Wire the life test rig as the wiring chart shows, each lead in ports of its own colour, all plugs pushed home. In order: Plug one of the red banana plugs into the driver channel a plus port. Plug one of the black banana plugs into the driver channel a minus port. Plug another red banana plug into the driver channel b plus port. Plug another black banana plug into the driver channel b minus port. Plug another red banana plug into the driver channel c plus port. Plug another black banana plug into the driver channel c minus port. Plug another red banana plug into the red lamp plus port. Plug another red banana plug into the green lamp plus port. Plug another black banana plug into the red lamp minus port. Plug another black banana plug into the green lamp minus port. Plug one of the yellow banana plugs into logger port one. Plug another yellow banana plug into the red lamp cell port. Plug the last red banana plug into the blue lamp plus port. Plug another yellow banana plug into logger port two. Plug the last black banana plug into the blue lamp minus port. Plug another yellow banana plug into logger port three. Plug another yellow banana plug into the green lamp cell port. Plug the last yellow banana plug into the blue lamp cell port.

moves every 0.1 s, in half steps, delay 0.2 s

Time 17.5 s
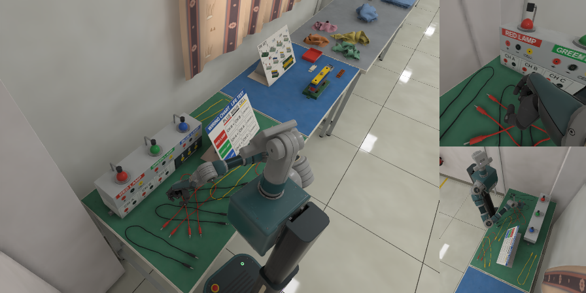C549 R462792406486588455406502534013t517527607i517567608m506543574r490541566l479539560e564753458

R478540465503482503500
R486530479501488503500
R493516489502494501500
hold
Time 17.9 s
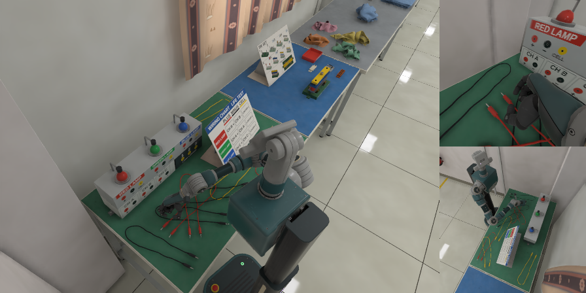C549 R456802397492589455402500518013t517527607i517567608m506543574r490541566l479539560e556754455

hold
hold
hold
hold
hold
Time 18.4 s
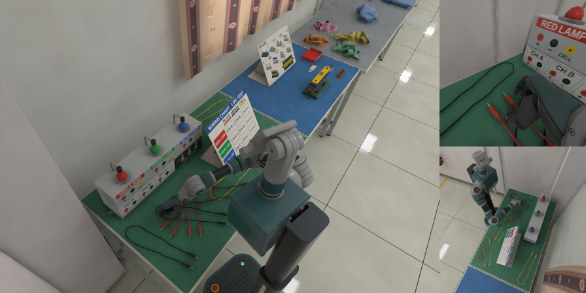C549 R455803396493589456401500516013t517527607i517567608m506543574r490541566l479539560e555754455

R499500496
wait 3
R494508498
R489516496
R485524495500502500500
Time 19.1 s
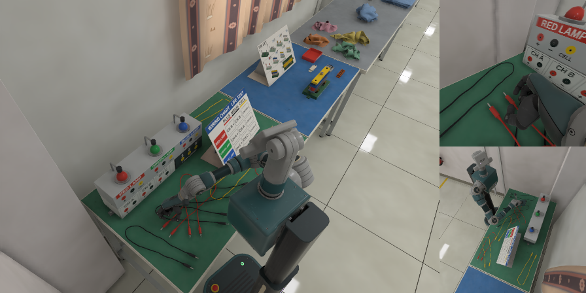C549 R455803396493589456401500516013t517527607i517567608m506543574r490541566l479539560e555754454

R485528495
R489532496499502502500
R492534498
R497530497
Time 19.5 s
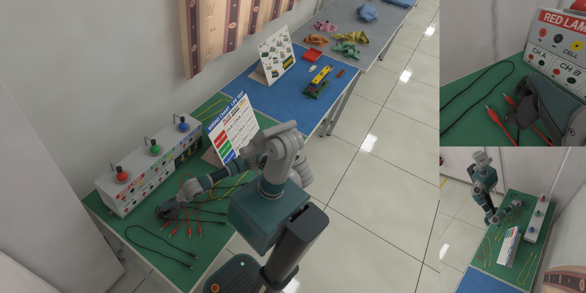C549 R452809396492589455402500517013t517527607i517567608m506543574r490541566l479539560e553756452

R499522497
R499516497
R499512497
hold
